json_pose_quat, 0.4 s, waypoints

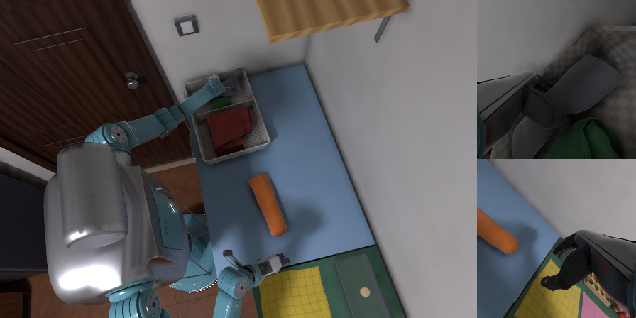R 406 -237 993, 11 0 -99, 99 0 11, 56, tips 15 11 124, 21 82 125, 4 82 125. L 451 626 822, -1 5 -100, -5 -100 -5, 41, tips 15 -16 125, 21 -73 126, 4 -72 126. Base. Camera 363 -256 2044, 5 37 -93, 95 -32 -7
{"right": {"position": [0.406, -0.237, 0.993], "rotation": [0.036, 0.705, 0.708, 0.039], "gripper": 0.056, "thumb": [0.015, 0.011, 0.124], "index": [0.021, 0.082, 0.125], "middle": [0.004, 0.082, 0.125]}, "left": {"position": [0.451, 0.626, 0.822], "rotation": [0.027, -0.999, 0.023, 0.003], "gripper": 0.041, "thumb": [0.015, -0.016, 0.125], "index": [0.021, -0.073, 0.126], "middle": [0.004, -0.072, 0.126]}, "base": [0.000, 0.000, 0.000]}

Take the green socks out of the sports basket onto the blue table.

{"right": {"thumb": [0.015, 0.012, 0.125]}, "left": {"gripper": 0.024, "thumb": [0.015, -0.025, 0.125], "index": [0.021, -0.063, 0.126], "middle": [0.004, -0.062, 0.126]}}
